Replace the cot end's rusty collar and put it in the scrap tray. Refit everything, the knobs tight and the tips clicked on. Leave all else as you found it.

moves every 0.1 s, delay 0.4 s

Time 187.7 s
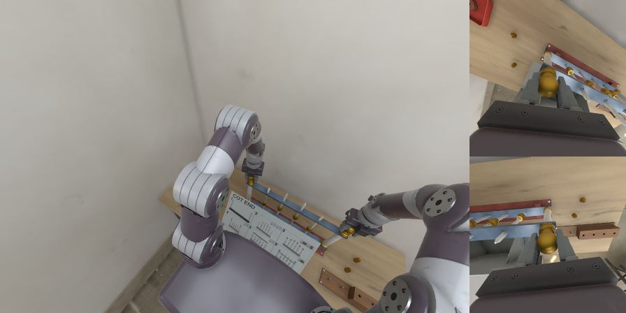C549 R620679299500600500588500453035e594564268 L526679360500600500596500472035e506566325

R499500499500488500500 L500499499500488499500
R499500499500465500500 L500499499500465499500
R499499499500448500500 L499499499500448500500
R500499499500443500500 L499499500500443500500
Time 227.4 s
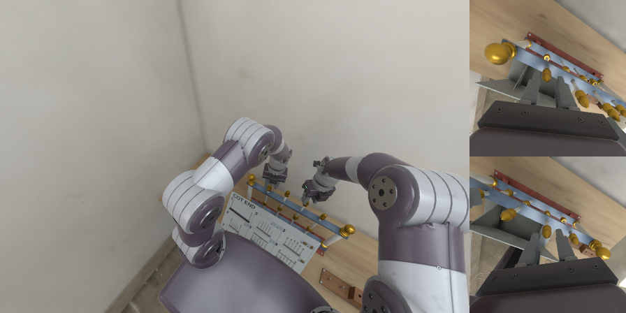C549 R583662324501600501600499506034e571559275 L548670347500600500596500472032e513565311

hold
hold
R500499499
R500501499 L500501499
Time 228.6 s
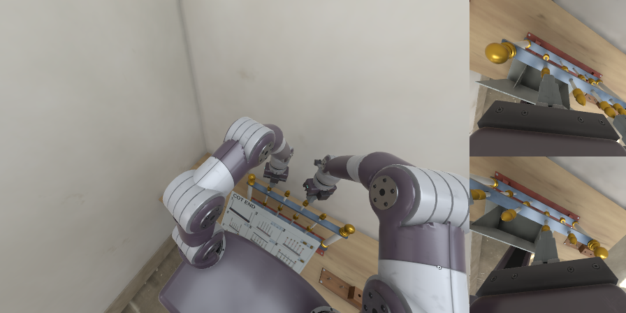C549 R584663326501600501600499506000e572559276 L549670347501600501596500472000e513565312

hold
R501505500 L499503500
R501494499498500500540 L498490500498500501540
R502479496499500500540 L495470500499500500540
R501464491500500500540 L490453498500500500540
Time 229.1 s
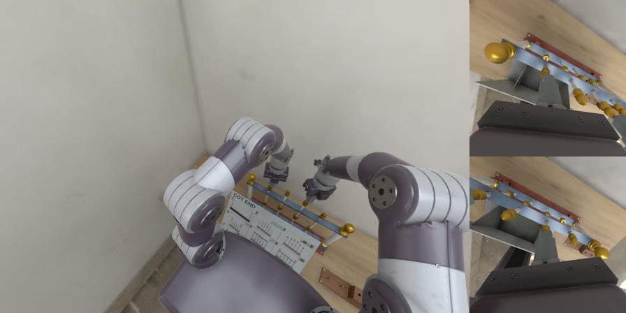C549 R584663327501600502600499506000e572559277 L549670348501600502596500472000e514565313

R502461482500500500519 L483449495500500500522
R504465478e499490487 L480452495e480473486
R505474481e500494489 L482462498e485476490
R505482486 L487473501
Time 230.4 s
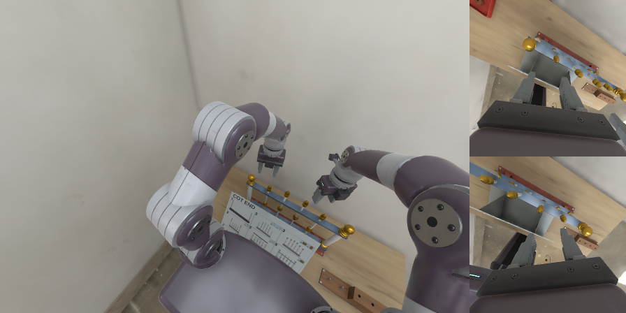C549 R586644316500600500600500506050e570549260 L539644346500600500596500472049e500550302

hold
hold
hold
hold
hold
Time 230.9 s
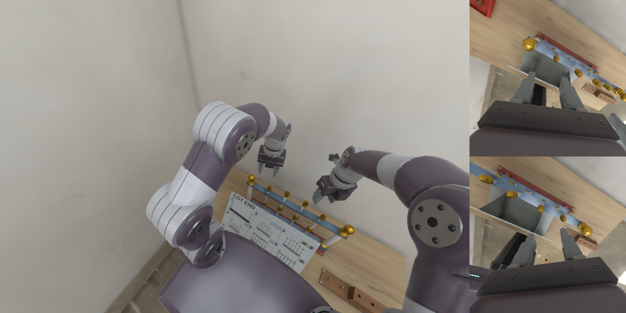C549 R587644316500600500600500506050e570549260 L539644346500600500596500472049e501550301

hold
hold
hold
hold
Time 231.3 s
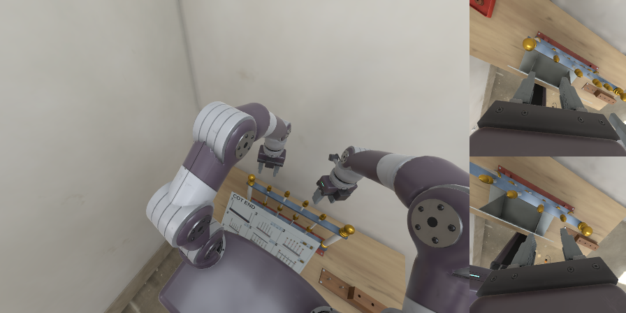C549 R587644316500600500600500506050e570549260 L539644346500600500596500472049e501550301

hold
hold
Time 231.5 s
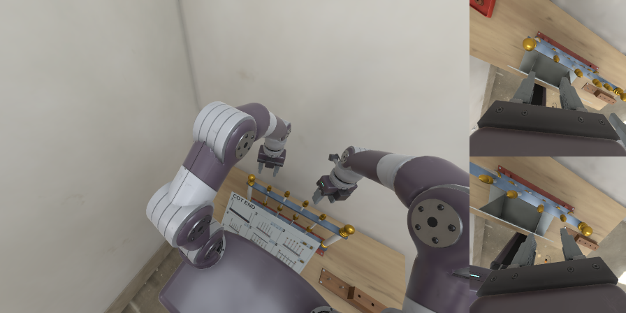C549 R587644316500600500600500506050e570549260 L539644346500600500596500472049e501550301

hold
hold
L499499499
done
